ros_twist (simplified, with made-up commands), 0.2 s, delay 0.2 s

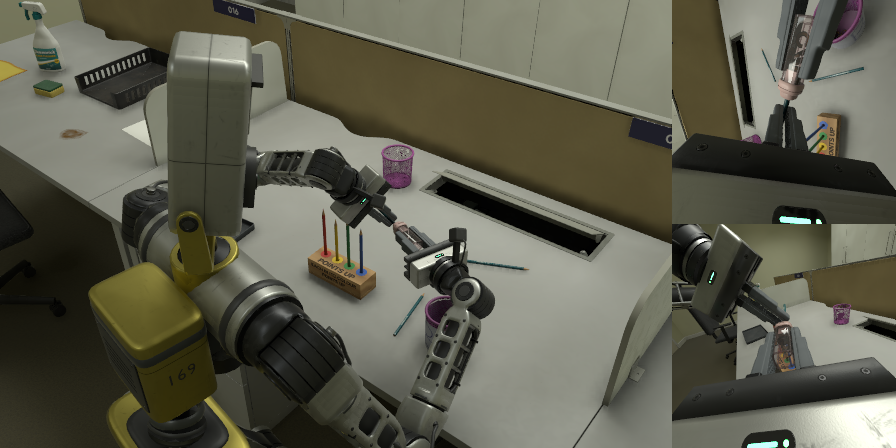R 460 -14 250, 21 98 0, 98 -21 2, 21. L 468 49 256, 63 -13 -76, -74 16 -65, 5. Base. Camera -295 -743 1053, 50 63 -59, 77 -64 -4

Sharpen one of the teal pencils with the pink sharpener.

right_twist: {linear: {x: 0.000, y: 0.001, z: -0.002}, angular: {x: -0.47, y: -2.19, z: 0.01}}
right_gripper: {position: 0.012}
left_twist: {linear: {x: 0.000, y: 0.000, z: 0.000}, angular: {x: 0.00, y: 0.00, z: 0.00}}
left_gripper: {position: 0.000}
cmd_vel: {linear: {x: 0.000, y: 0.000}, angular: {z: 0.00}}
